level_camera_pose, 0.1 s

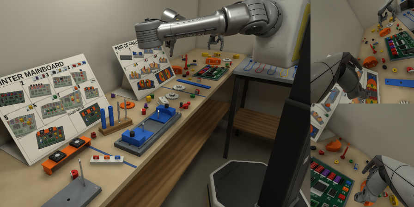R 415 389 1623, 0 100 -2, -82 1 57, 44, tips 12 10 134, 16 92 136, 7 47 80, -11 44 71. L 97 350 1364, 1 100 0, -5 0 -100, 44, tips 12 -10 134, 16 -92 135, 7 -47 80, -11 -44 71. Base. Camera 533, 0 45 89, 100 0 0
R604597656500600498418501557044t500500500i500500500m500500500r500500500 L524587591501600500495500400044t500500500i500500500m500500500r500500500 B500500500

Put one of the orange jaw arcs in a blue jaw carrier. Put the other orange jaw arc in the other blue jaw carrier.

R606601670500600500435500576047t500498500i500502500r500500499 L527588606500600500504500400048t500503500i500497500
